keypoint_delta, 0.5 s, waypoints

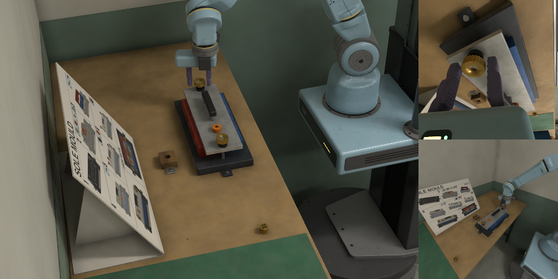R -53 1016 1555, -1 100 0, 100 1 -4, 38. Base. Camera 1106, -3 62 79, 100 4 0

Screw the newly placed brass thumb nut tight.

R494500511522500469477499530 B500500500
